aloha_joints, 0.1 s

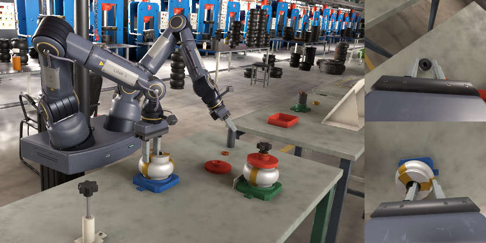R joints 21 33 43 108 -47 63 53, 430 -156 101, 0 0 -100, -12 -99 0, 36. L joints 28 25 25 119 -101 46 -69, 490 354 91, 47 41 -78, 66 -75 0, 34. Torso joints 519. Base. Camera 1063 -1055 554, -48 83 -29, 85 52 6
[0.483, 0.440, 0.428, 2.077, -1.758, 0.798, -1.210, 0.31, 0.358, 0.582, 0.745, 1.876, -0.819, 1.108, 0.925, 0.32, 0.519, 0.000, 0.000, 0.000]

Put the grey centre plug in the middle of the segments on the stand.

[0.477, 0.423, 0.435, 2.084, -1.740, 0.793, -1.232, 0.21, 0.362, 0.563, 0.752, 1.876, -0.805, 1.115, 0.923, 0.38, 0.519, 0.000, 0.000, 0.000]
